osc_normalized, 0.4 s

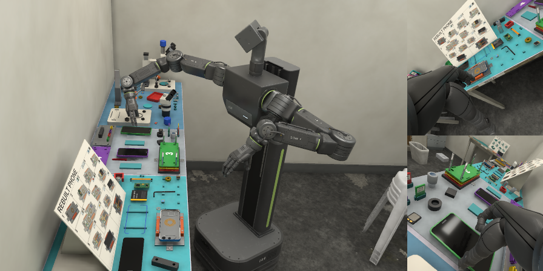R 433 -463 79, -20 8 -98, 39 92 0, 60, tips 8 -7 104, 17 29 61, 3 101 104, -12 101 98, -16 28 52. L 387 321 206, 0 0 -100, -97 25 0, 81, tips 13 10 103, 18 -89 104, 3 -90 105, -11 -90 102, -24 -88 86. Base. Camera 1209 1215 1016, -52 -71 -48, -83 56 7

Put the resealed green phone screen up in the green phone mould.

[-0.005, -0.001, -0.024, 0.004, -0.002, 0.017, -0.49, 0.000, 0.000, 0.000, 0.000, 0.000, 0.000, 0.000, 0.000, 0.000, 0.000, 0.000, 0.000, 0.000, 0.000, 0.000, -0.002, 0.000, 0.001, 0.000, 0.000, 0.000, -1.00, 0.000, 0.000, 0.000, 0.000, 0.000, 0.000, 0.000, 0.000, 0.000, 0.000, 0.000, 0.000, 0.000, 0.000, 0.000, 0.000, 0.000, 0.000]
